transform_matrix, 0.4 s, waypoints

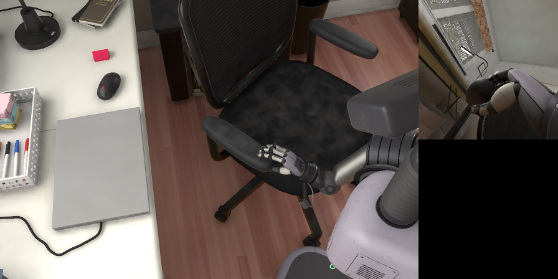R 366 -218 605, 95 14 -27, 27 4 96, 57, tips 13 4 105, 18 75 106, 3 73 106, -10 71 102. Camera 157 400 1658, 31 -48 -82, -88 -47 -5
matrix: -0.147 0.269 0.952 0.366 0.989 0.035 0.143 -0.218 0.005 0.962 -0.272 0.605; gripper: 0.057; thumb: 0.013 0.004 0.105; index: 0.018 0.075 0.106; middle: 0.003 0.073 0.106; ring: -0.010 0.071 0.102

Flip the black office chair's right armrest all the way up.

matrix: -0.146 0.271 0.951 0.377 0.989 0.036 0.142 -0.216 0.005 0.962 -0.273 0.604; gripper: 0.046; thumb: 0.013 0.009 0.105; index: 0.018 0.068 0.106; middle: 0.004 0.065 0.106; ring: -0.010 0.066 0.102
